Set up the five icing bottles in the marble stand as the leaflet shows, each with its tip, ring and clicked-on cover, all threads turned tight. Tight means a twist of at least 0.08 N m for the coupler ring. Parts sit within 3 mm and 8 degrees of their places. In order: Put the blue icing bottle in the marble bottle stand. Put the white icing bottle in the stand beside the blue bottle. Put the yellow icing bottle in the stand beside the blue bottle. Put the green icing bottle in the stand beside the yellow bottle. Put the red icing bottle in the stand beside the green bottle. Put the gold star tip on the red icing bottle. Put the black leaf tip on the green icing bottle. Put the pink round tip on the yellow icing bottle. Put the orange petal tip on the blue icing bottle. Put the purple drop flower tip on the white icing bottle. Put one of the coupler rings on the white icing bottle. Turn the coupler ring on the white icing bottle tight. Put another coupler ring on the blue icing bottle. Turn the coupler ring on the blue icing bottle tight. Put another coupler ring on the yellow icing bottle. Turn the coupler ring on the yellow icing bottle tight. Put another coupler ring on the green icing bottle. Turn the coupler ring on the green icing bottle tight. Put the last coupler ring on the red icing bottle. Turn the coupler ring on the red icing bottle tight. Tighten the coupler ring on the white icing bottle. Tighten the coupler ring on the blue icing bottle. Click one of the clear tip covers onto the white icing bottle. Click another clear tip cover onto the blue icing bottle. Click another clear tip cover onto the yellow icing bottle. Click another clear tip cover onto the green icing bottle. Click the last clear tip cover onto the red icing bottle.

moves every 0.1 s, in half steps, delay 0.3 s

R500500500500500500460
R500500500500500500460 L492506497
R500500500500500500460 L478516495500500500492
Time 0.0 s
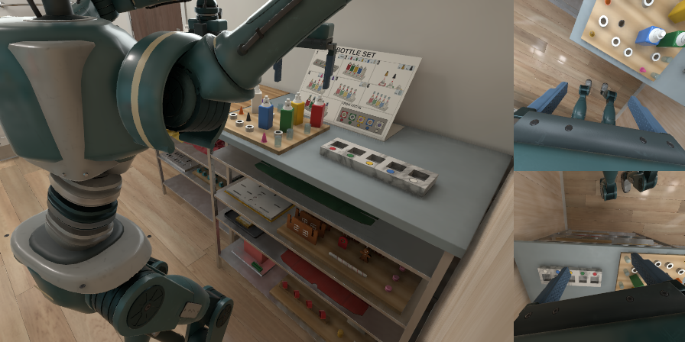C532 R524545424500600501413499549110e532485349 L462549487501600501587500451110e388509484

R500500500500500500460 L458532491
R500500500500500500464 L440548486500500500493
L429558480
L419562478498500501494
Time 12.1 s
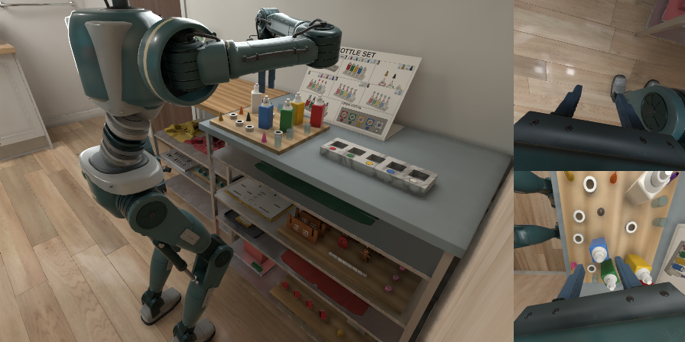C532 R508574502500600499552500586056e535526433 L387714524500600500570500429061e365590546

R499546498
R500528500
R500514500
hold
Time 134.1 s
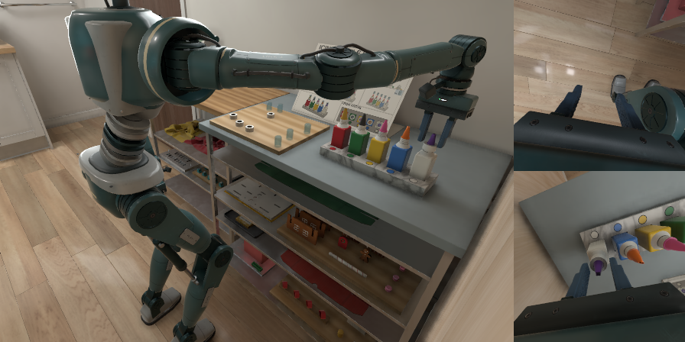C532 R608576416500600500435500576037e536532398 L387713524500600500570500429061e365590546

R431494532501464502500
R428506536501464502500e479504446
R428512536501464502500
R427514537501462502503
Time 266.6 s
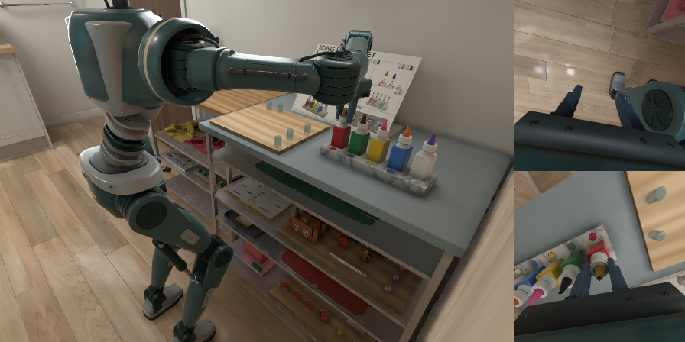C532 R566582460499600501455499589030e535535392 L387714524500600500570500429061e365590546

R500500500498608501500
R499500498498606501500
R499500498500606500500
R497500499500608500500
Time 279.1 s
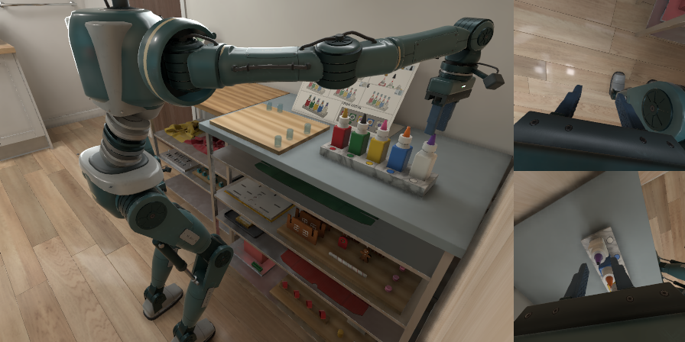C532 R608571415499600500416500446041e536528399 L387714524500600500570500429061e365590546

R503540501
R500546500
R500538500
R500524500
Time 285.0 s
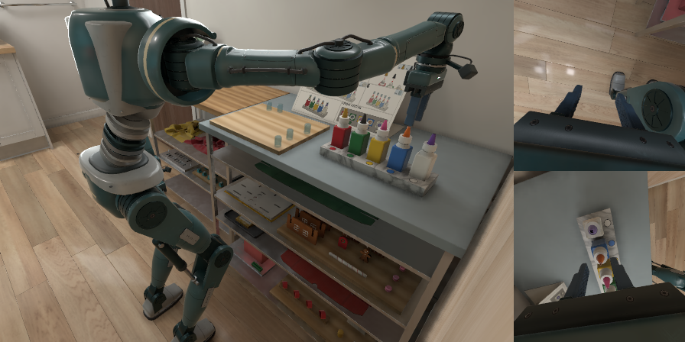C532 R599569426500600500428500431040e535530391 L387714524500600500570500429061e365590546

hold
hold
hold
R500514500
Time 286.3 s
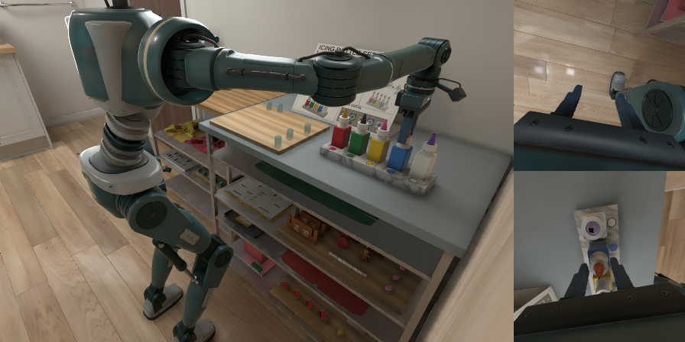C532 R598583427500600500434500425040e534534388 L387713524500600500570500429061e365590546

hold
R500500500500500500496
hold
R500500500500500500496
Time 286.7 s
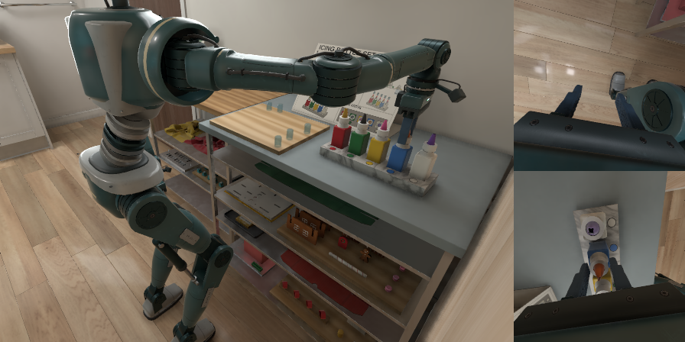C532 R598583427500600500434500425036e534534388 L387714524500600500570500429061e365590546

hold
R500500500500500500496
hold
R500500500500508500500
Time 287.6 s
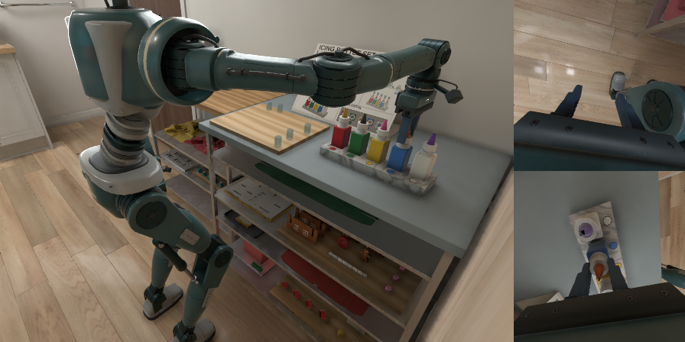C532 R598583427500600500418500442031e534534388 L387714524500600500570500429061e365590546

R499500498497602499500e501496497
R500500500499580498500
R498500501500554500506
R498500501501528502500
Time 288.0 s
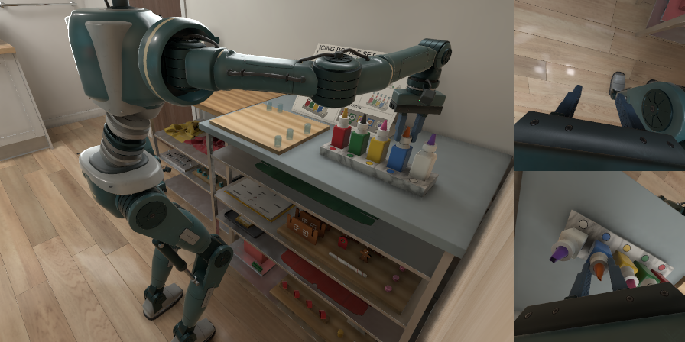C532 R598583427500600500402499518031e534535388 L387714524500600500570500429061e365590546

hold
R500500500
hold
hold
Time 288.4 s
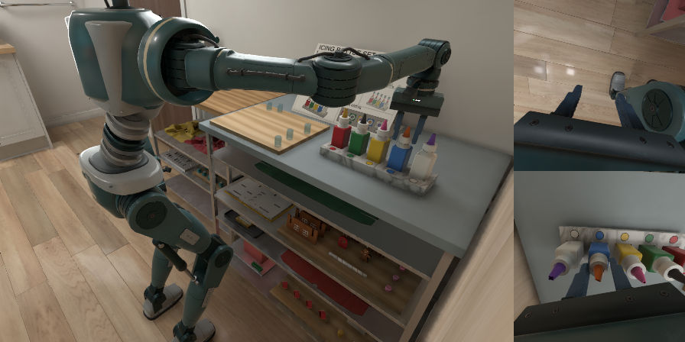C532 R598583427500600500414499551037e534534388 L387714524500600500570500429061e365590546

R500484500
R500464500
R498448501500496500500
R490442502502492499500
R465458510504482498500
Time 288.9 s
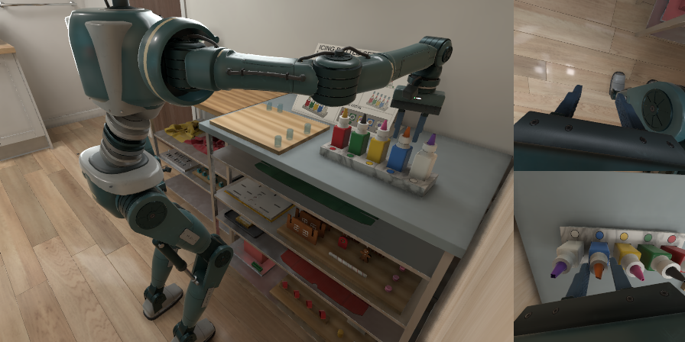C532 R598580427499600500414499550037e534534388 L387713524500600500570500429061e365590546

R436482514504472498500
R420502518505468497500
R413514521508466498500
R408522521507464501500
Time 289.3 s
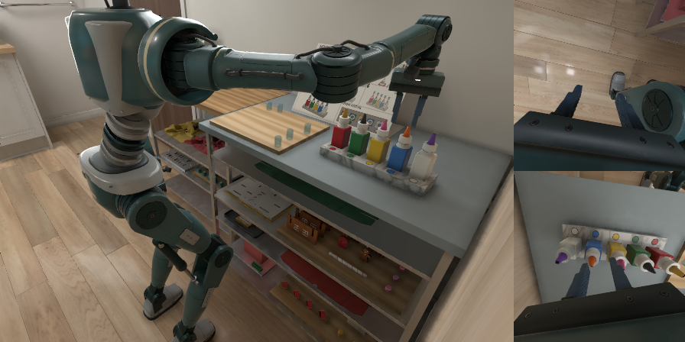C532 R590570429501600502408500538037e531531383 L387714524500600500570500429061e365590546

R407524524507462501500
R409526527509462500500
R410526529509462500500
R411526531508464503500
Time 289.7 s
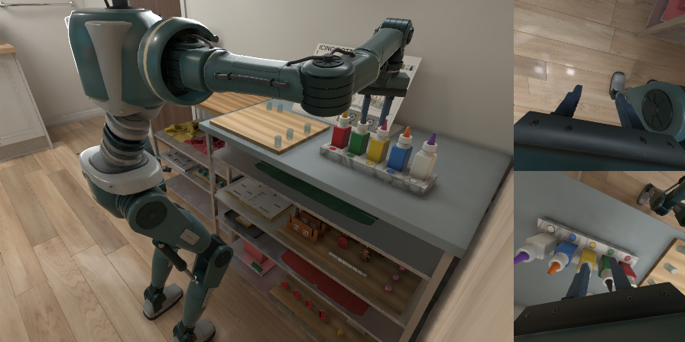C532 R571574433501600508401500512037e525533371 L387713524500600500570500429061e365590546

R413526536506464504500
R414526543508462503500
R417526545508464503500
R421526548508464503500
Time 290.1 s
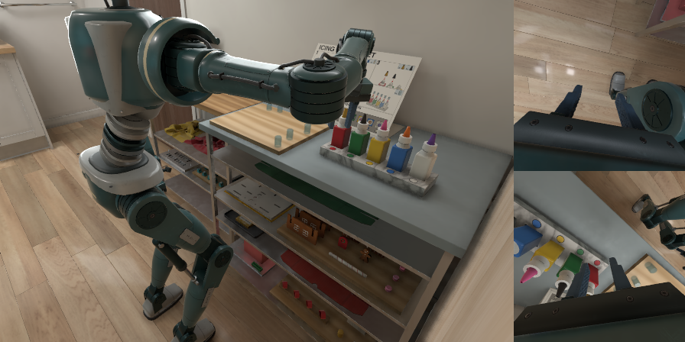C532 R553579439498599512401500487037e521533366 L387713524500600500570500429061e365590546

R423526554507464506500
R425524557507464506500e525502535 Le500502500
R427524556506464504500
R435520550506468504500
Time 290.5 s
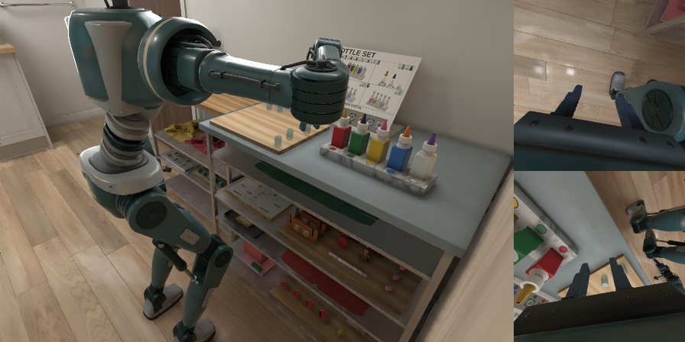C532 R535585450493598517408500460037e522534367 L387713524500600500570500429061e365590546

R446522541504472505500
R464520528504482503500
R481518516504490503500
R492510506
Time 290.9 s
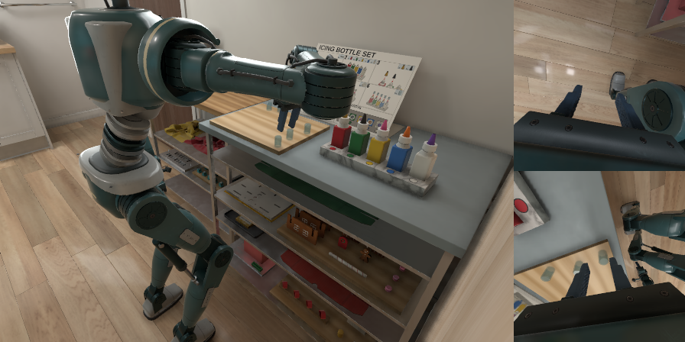C532 R520590461486597518422500438037e528535375 L387714524500600500570500429061e365590546

hold
hold
hold
hold
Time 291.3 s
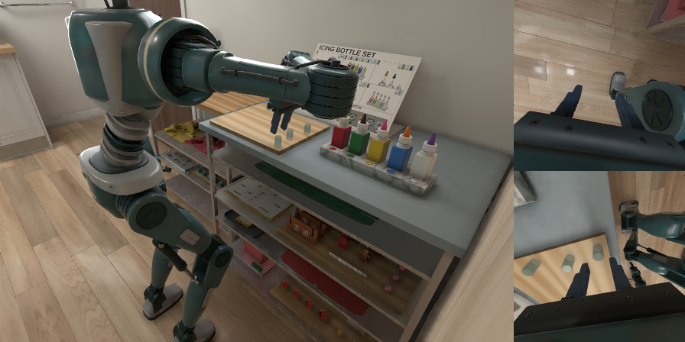C532 R516593464483597518426500432037e530537379 L387714524500600500570500429061e365590546

R502512499
R504528498
R503540496
R499544498
R500536500
R500526500
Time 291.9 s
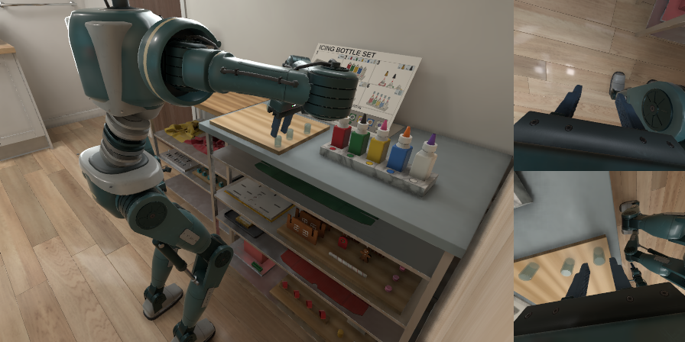C532 R517597464483597518426500433037e530537379 L387714524500600500570500429061e365590546

hold
R500504500
hold
R500500500500500500476
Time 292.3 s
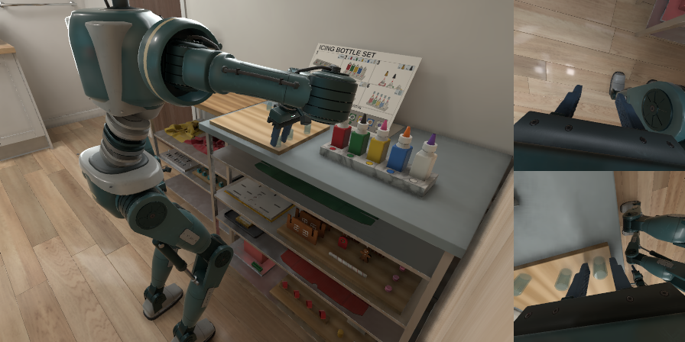C532 R517604464483597518426500433037e530540380 L387713524500600500570500429061e365590546

hold
hold
hold
hold
hold
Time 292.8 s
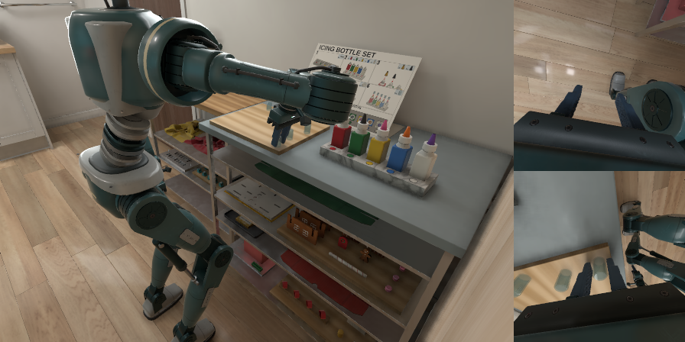C532 R517604464483597518426500433024e530540380 L387714524500600500570500429061e365590546

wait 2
R500484500
R504470498500502500500
R520466486500508500500
R538466469500514500500
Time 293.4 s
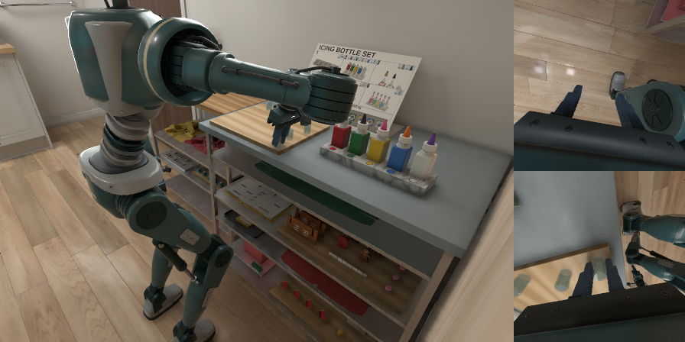C532 R517604464483597518426500433023e530540380 L387714524500600500570500429061e365590546

R558466455500520500500
R571468445498524501500
R578470439498524501500
R579470438499524498500
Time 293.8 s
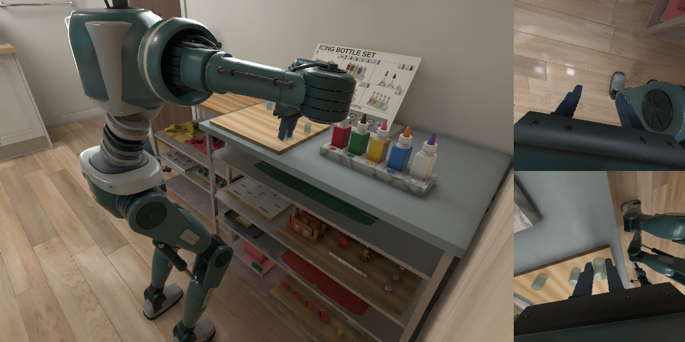C532 R523596459485597520421500439023e527537375 L387714524500600500570500429061e365590546

R581470438499526498500
R582470439499526498500
R583472441498526501500
R585472445498526501500
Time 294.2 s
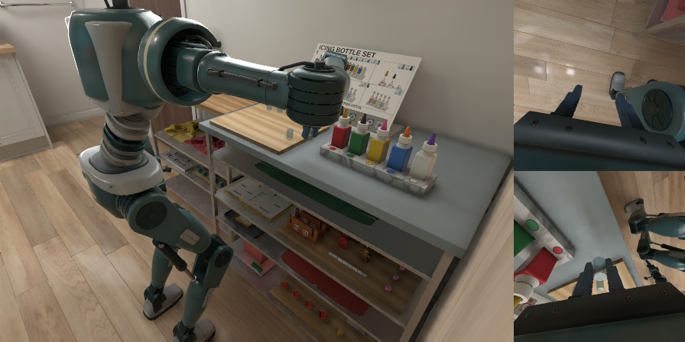C532 R540589446489597522411500455023e520534365 L387714524500600500570500429061e365590546

R587470450499524498500
R589470454499524498500
R591470458499526498500
R594470460499526498500
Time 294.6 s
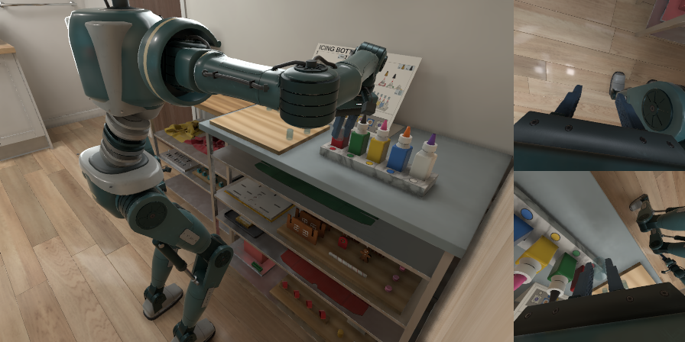C532 R559582433492597524404499473023e517533361 L387714524500600500570500429061e365590546

R597470466499526498500
R598472469497526499500e536494549 Le500500500
R599472471497526499500
R595472476499524498500
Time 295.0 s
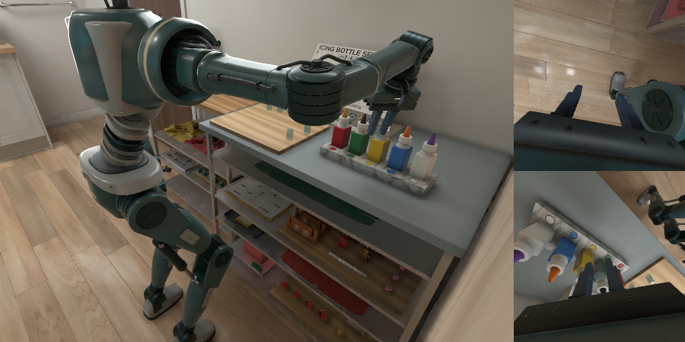C532 R579576424497597525400499492023e520533364 L387713524500600500570500429061e365590546

R583480479499520498500
R569484483498516496500
R548494489498512496500
R526502494497506499500
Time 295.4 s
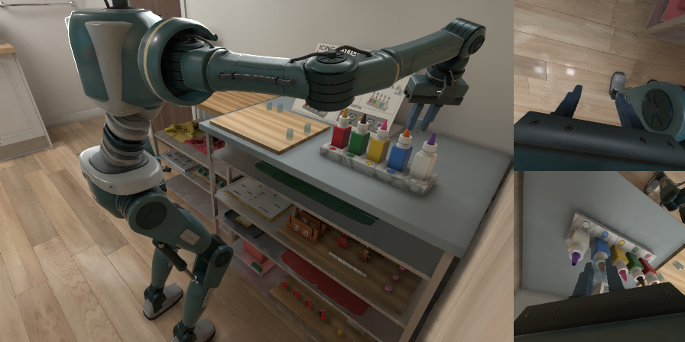C532 R600570417501597525401498511023e529532377 L387713524500600500570500429061e365590546

R513504499
hold
hold
hold
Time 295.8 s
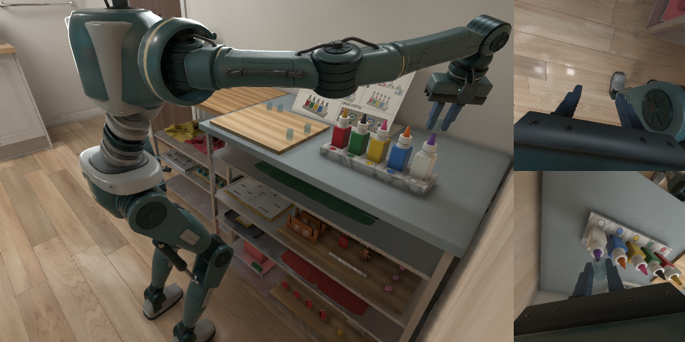C532 R608569415503597524402499518023e534530389 L387713524500600500570500429061e365590546

hold
R501512502
R501524502
R501528502
R500526500
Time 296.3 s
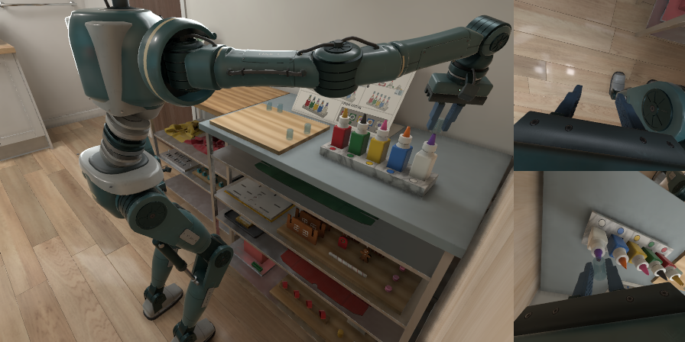C532 R609570415504597524402499518023e534530389 L387714524500600500570500429061e365590546

R500522500
R500518500
R500518500
R500520500
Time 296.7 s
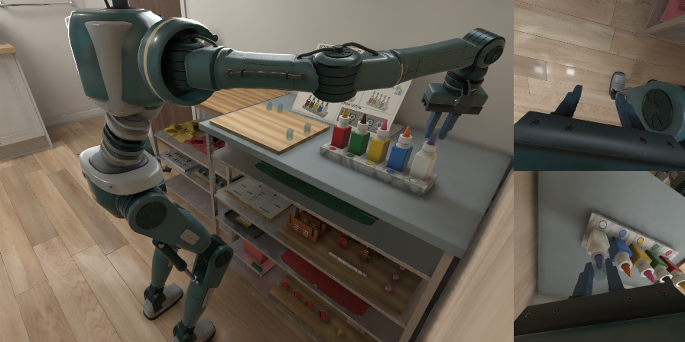C532 R609575416504597524402499518023e534532389 L387713524500600500570500429061e365590546

R500526500
R500528500
R500528500
hold
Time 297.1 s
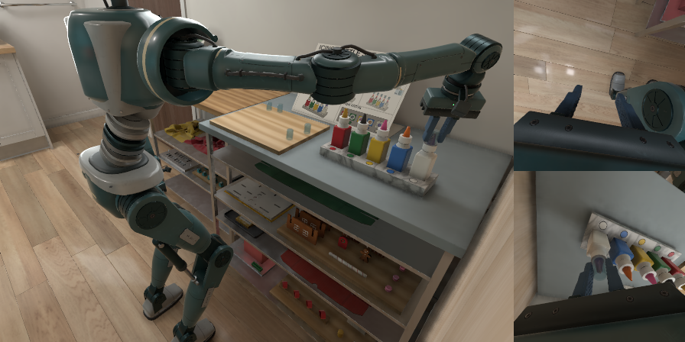C532 R609577416505597525402500518023e533533388 L387714524500600500570500429061e365590546

R502516499497500504500
R502504499
R500498500
R500492500
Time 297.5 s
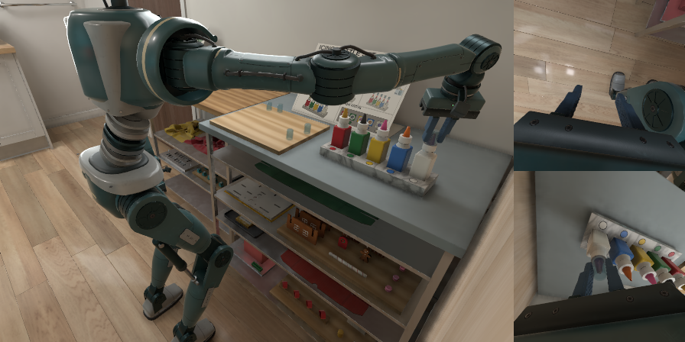C532 R609577416505597525402500518023e533533387 L387714524500600500570500429061e365590546

hold
hold
R499496498
hold
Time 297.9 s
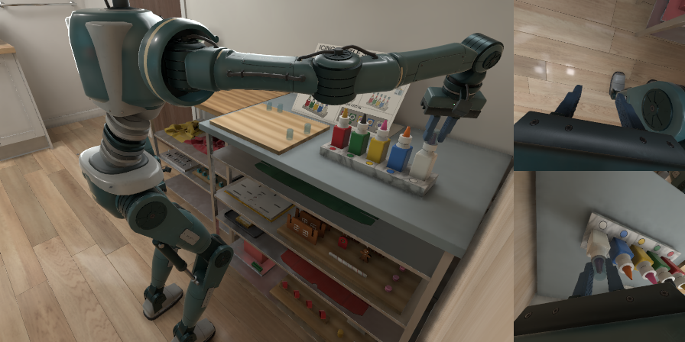C532 R609576416504597524402499518023e534533388 L387713524500600500570500429061e365590546

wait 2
R500502500
R498508501
hold
R499502498500500500510
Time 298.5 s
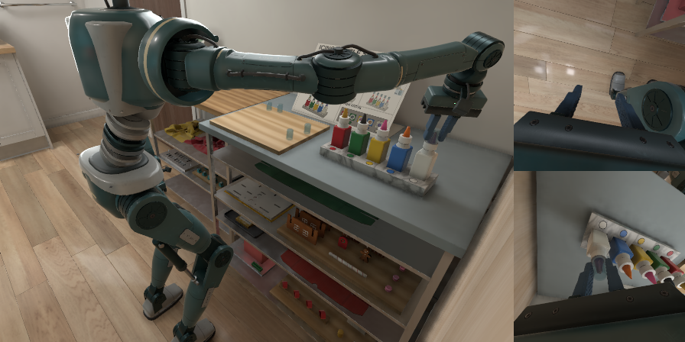C532 R609576416504597525402499518023e534532388 L387713524500600500570500429061e365590546

hold
hold
hold
hold
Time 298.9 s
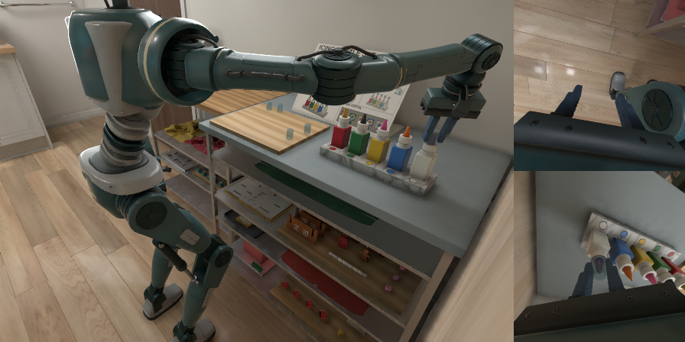C532 R609577416504597524402500518028e534533388 L387713524500600500570500429061e365590546

hold
R500482500
R498464501
R495452503498496501500
R486452509498492501500
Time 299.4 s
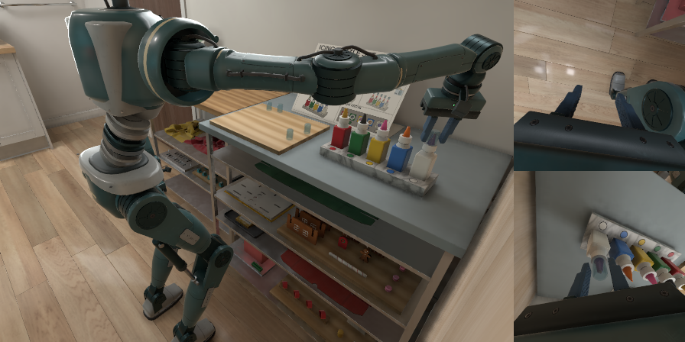C532 R609577415504597524402499518033e534533388 L387713524500600500570500429061e365590546

R460470523497482499500
R430494535496474500500
R411514542494468501500
R403524548494466501500
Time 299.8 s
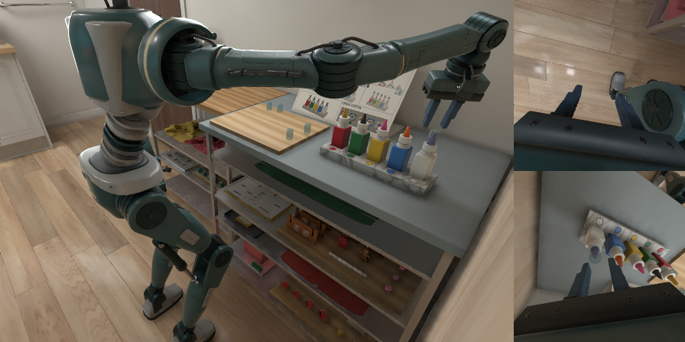C532 R605566418502597523401500511033e533530386 L387714524500600500570500429061e365590546

R402528550494464501500
R400530551494462501503
R403530552494462501500
R406530555494464501500
